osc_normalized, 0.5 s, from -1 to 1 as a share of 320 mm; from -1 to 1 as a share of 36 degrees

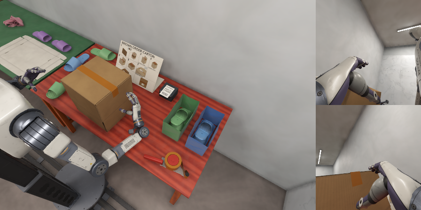R 511 -215 280, 9 100 3, 64 -8 76, 96, tips 15 -12 123, 21 106 124, 4 107 125, -13 107 121, -28 105 102. L 282 230 400, -3 -100 3, -64 0 -77, 96, tips 15 12 123, 21 -105 125, 4 -106 125, -12 -106 122, -28 -104 102. Base. Camera 38 -740 1200, 50 30 -81, 55 -83 3

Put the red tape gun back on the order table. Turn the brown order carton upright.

[-0.001, -0.001, -0.140, 0.000, 0.000, 0.000, -1.00, 0.000, 0.000, 0.000, 0.000, 0.000, 0.000, 0.000, 0.000, 0.000, 0.000, 0.000, 0.000, 0.000, 0.000, 0.000, -0.001, -0.001, -0.141, 0.000, 0.000, 0.000, -1.00, 0.000, 0.000, 0.000, 0.000, 0.000, 0.000, 0.000, 0.000, 0.000, 0.000, 0.000, 0.000, 0.000, 0.000, 0.000, 0.000, 0.000, 0.000]
